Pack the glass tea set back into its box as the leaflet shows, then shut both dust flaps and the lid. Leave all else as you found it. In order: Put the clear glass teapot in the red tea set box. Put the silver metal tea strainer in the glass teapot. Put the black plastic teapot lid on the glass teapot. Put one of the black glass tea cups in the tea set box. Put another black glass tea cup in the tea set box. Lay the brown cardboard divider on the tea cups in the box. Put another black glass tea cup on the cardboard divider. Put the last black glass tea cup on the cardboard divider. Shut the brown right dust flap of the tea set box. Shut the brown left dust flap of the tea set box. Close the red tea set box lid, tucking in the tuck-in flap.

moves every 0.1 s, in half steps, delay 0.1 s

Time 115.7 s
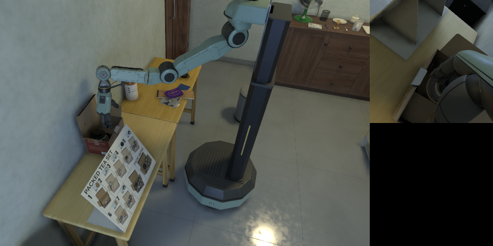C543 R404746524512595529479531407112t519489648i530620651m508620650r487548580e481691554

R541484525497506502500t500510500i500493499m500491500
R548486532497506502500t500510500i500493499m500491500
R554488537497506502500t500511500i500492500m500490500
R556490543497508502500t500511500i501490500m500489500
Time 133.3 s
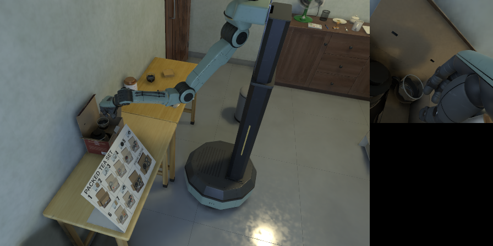C543 R400745524497597523413486548026t519531651i530584653m507568645r487548580e505713539

Rt501464497i491533495m501490453
Rt500477496i493518495m501499475
Ri494507497m500500492
Rt500496499i498505498m500501495
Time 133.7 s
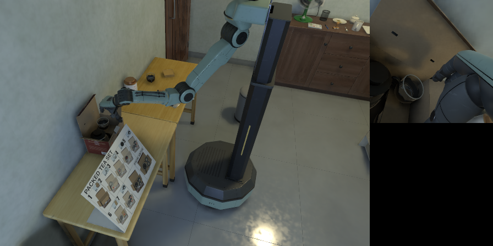C543 R400745524497597523413486548077t519489648i522620650m508552594r487548580e505713539

hold
hold
R508486524500494500500t500504501i499496500
R516472553499488498500t500508501i499493500
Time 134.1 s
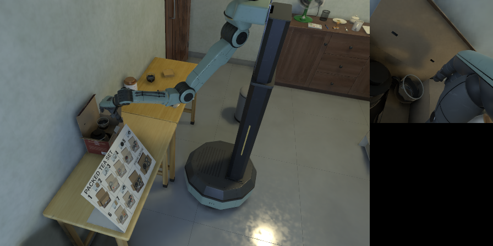C543 R400745525497597523413486547081t519487647i520621650m508553590r487548580e505713539

R523464575499484498500t500511501i500492500
R526460590499480498500t500511501i500493499
R528466601499478496500i500493499
R527472607499478496500t500505499i500491500
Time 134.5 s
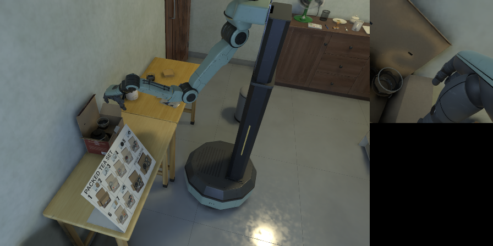C543 R405737543494597522407487535062t519500651i519610650m508553590r487548580e510721549

R527482611499478496500t500503498i500490500
R527492614499478496500t500506499i500490500
R527502614498480497500t500508500i500490500
R527508614499480498500t500510500i500489500
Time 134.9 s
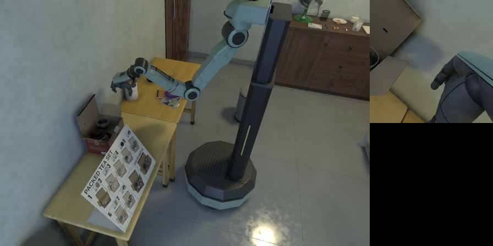C543 R411734568493598520402490518049t520507649i519597650m508553590r487548580e515727563

R525512615500478497500t500511500i500489500
R524512614500478497500t500510500i501489500
R524512614499478496500t500510500i501490500
R525510615499478496500t500510500i500495500
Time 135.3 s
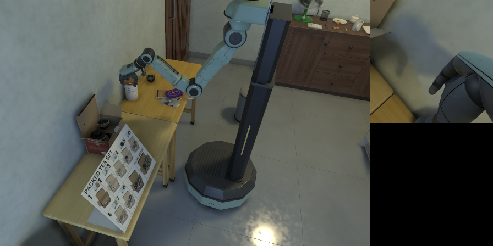C543 R417736593492598518400492501030t520519649i520584650m508553589r487548580e521731577

R525508615500478497500t500511500i500496500
R527508614500478497500t500502500i500499500
R527508614500480497500t501504499i501492499m500500499r500500499
R526512613500480497500t500501500i500499500m500500501r500500499
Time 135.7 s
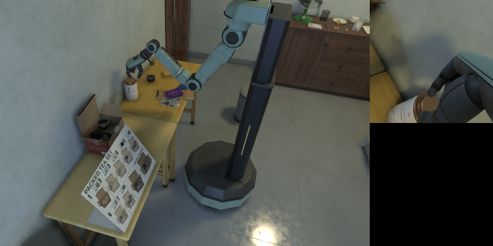C543 R422738619491598517402494483019t519528649i521579650m508553589r487548580e523730590

R525518611500478497500t500505500m500500501r500499500
R525524611500478497500t500501500i500501500r500500501
R523534609500480497500t501508498i501493498m500500497r500500498
R524544607502480496500t500502500i500501500m500500499r500501500
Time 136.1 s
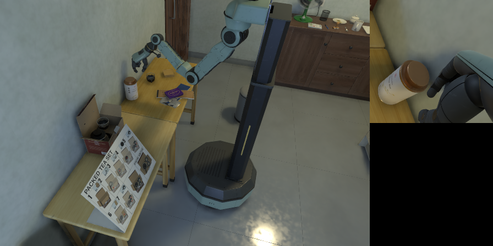C543 R428743644491598515406496467014t520532649i521577650m508553590r487548580e522726604

R524554599502478496500i499503501
R522562593500480497500i499505501m500500502r500500501
R519562583502482499500m500500501
R517558570502484499500
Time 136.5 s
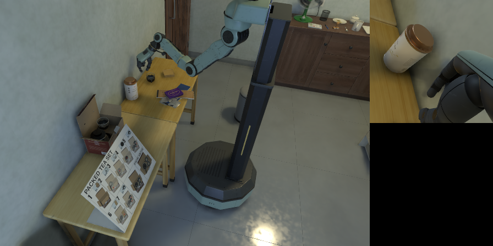C543 R432756666491599514412499452013t520534649i521578650m508553590r487549580e522720617

R512546551502488499500
R508530534503492500500
R505516516
hold
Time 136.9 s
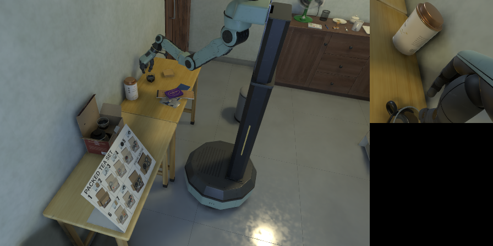C543 R435765676490599514417499444013t520533649i521579650m508553590r487549580e520713626

hold
hold
hold
hold
R498498501
